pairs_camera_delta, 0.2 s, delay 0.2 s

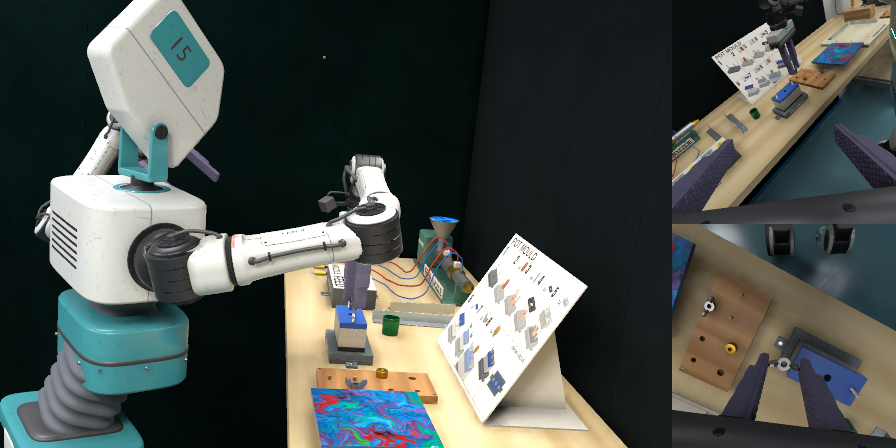R 37 149 1576, -9 98 19, -38 -21 90, 40. L -334 -95 1844, 73 61 -31, -59 32 -74, 128. Base. Camera 1493, 8 -98 -19

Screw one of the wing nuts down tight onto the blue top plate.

R: position x=+3 y=+1 z=+33 rotation rx=+0.2 ry=+1.4 rz=+0.0 grip=-10 | L: position x=+0 y=+0 z=+0 rotation rx=+0.0 ry=+0.0 rz=+0.0 | base forward=+0 left=+0 turn_left=+0.0
